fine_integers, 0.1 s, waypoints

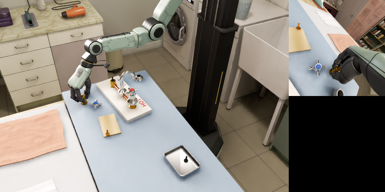R 775 105 36, 0 0 -100, 92 40 0, 11, tips 19 38 148, 31 67 150, 7 69 150, -13 52 67. Base. Camera 1003 1190 957, -36 -67 -65, -88 47 0
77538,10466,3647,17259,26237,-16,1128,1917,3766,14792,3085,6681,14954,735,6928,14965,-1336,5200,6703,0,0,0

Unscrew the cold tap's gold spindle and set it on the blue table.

77531,10448,3674,17247,26236,-19,0,2049,5139,14399,2946,6077,14757,719,6091,14625,-1334,5204,6695,8,0,5
